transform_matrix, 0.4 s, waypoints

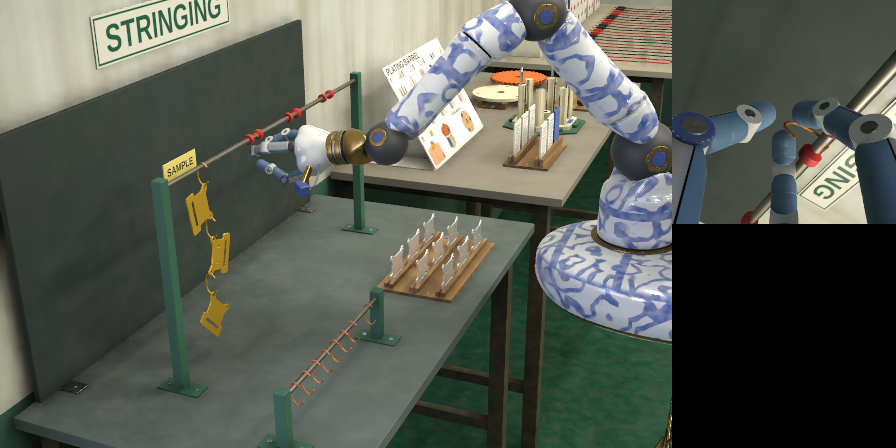R 690 268 327, 98 -1 -19, 19 0 98, 15, tips 0 -15 146, 13 8 147, -14 8 147. Base. Camera -136 1674 855, 40 -83 -38, -91 -42 -4
matrix: 0.006 0.192 0.981 0.690 1.000 0.005 -0.007 0.268 -0.006 0.981 -0.192 0.327; gripper: 0.015; thumb: 0.000 -0.015 0.146; index: 0.013 0.008 0.147; middle: -0.014 0.008 0.147
base: 0.000 0.000 0.000

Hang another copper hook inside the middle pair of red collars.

matrix: 0.006 0.192 0.981 0.663 1.000 0.005 -0.007 0.268 -0.006 0.981 -0.192 0.326
